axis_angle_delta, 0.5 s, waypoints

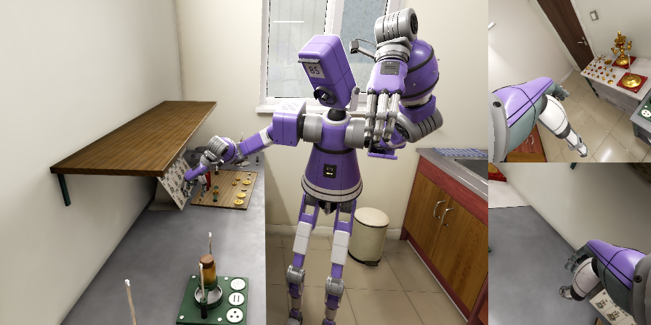R 352 -488 209, -3 1 -100, 56 -83 -3, 37, tips 15 21 124, 24 73 125, 6 73 125, -10 40 66. L 586 121 620, 0 0 -100, -100 0 0, 96, tips 15 12 123, 21 -106 124, 4 -106 125, -13 -107 122. Base. Camera 1240 104 783, -85 -36 -38, -39 92 0

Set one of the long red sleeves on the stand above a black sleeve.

right position: -17.7 -8.8 -2.3; rotation: -0.07 0.10 -0.99 16.6; thumb: 0.0 0.0 0.0; index: 0.0 0.0 0.0; middle: 0.0 0.0 0.0; ring: 0.0 0.0 -0.1
left position: 0.0 0.0 0.0; rotation: 0.80 -0.53 0.28 0.1
base: 0.0 0.0 0.0
